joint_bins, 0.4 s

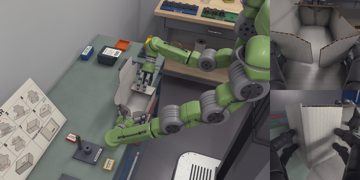R joints 7 -9 57 48 81 -121 -48, 518 -89 927, 3 63 -77, 3 77 63, 80, tips 18 -48 146, 18 48 147, -18 48 147, -18 -48 147. L joints 14 27 18 17 107 -119 8, 527 73 881, -5 -96 -29, -100 5 0, 126, tips 18 79 144, 18 -79 144, -18 -74 146, -18 77 144. Torso joints 789. Base. Camera 252 901 1921, 22 -68 -70, -95 -33 2

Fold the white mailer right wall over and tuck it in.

108 123 134 138 91 131 146 84 128 141 127 128 111 126 128 112 126 128 145 126 128 128 128 128 128 128 128 255 128 128 128 128 128 128 128 126 127 128 129 128 128 128 128 128
